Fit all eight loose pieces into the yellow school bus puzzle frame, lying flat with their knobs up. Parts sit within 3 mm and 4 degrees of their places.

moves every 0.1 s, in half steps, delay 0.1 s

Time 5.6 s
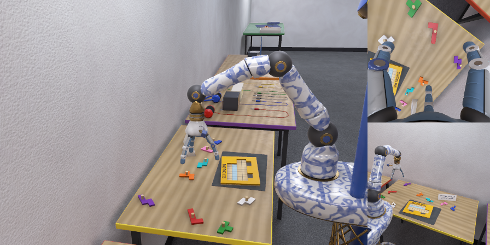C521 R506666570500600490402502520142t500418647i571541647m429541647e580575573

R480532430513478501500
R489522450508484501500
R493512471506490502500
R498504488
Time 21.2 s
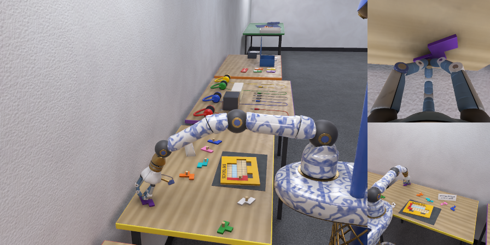C521 R448718593460591504445480419007t500490645i510506645m489506646e549632587

R524454510500502500500
R550454521500506500500
R577466533500508500500
R594482539500510500500
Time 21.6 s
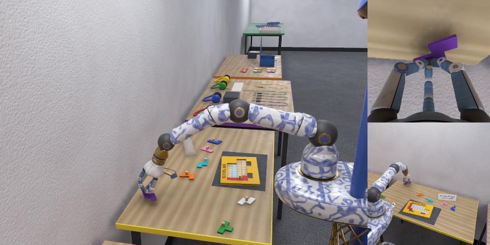C521 R455709596459591506443479420007t500490645i510506645m489506646e554613590

R601494544501510498500
R604498543499512497500i484489489m517492489
R603500544499512497500
R604500543499512497500
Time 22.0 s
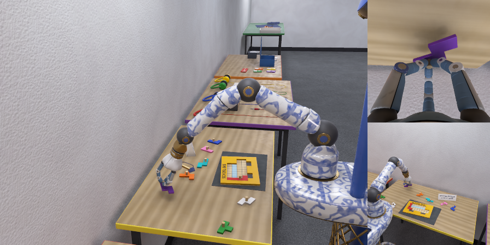C521 R473708604460591508438479424007t500490645i511506645m490506645e561599593

R604500543499510497500
R602500542501510498500
R603500544501512498500
R602500542501512498500
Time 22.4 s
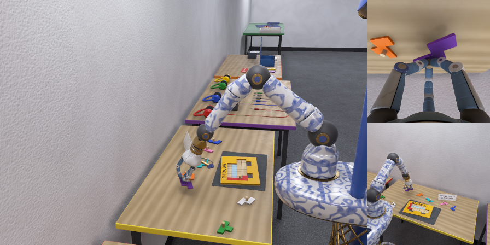C521 R498708614461591512431480430007t500490645i511506645m490506645e573586595

R601500544498510499500
R601500544498510499500
R603500544501510498500
R602500542501512498500
